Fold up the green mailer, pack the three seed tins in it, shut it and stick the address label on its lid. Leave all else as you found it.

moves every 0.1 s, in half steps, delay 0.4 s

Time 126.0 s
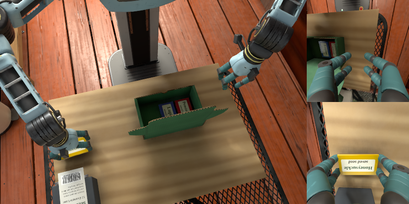C566 R438694296500600500594500533084t519451631i519551631m481551631r481450631e398621360 L566668342483598497596517522028t518522631i519477631m481477631r481522631e608602413

R637460570503400501500e572474466
R647476555502390499500
R656488546502384499500
R655500540502396499500
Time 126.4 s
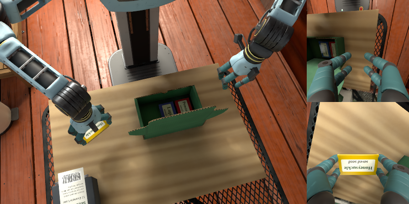C566 R457683310500600499570501571084t519451631i519551631m481551631r481450631e399616360 L566668342483598497596517522028t518522631i519477631m481477631r481522631e608602413

R648514532502418499500
R618522525501446497500
R572516516501470497500
hold
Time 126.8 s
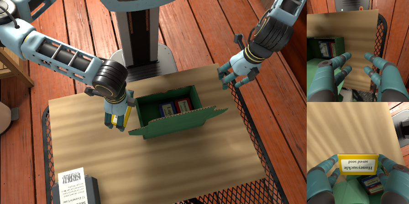C566 R481678320499600500517500599084t519451631i519551631m481551631r481450631e413612354 L566668342483598497596517522028t518522631i519477631m481477631r481522631e608602413

hold
hold
R501500502499500498500
R500502500
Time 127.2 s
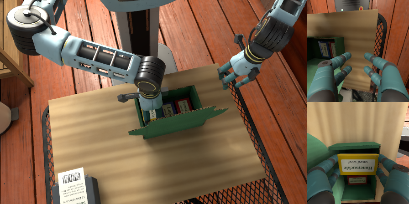C566 R502680324499600501479499598084t519451631i519551631m481551631r481450631e431614349 L566668342483598497596517522028t518522631i519477631m481477631r481522631e608602413

R502518495497500499500
R502538490
R502558490497500499500
R499568494499500498500
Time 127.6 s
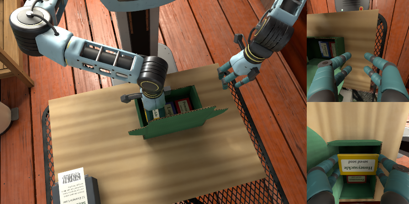C566 R503680324500600501477499597084t519451631i519551631m481551631r481450631e431615349 L566668342483598497596517522028t518522631i519477631m481477631r481522631e608602413

R498568496
R499560498
R498548501
R499538503
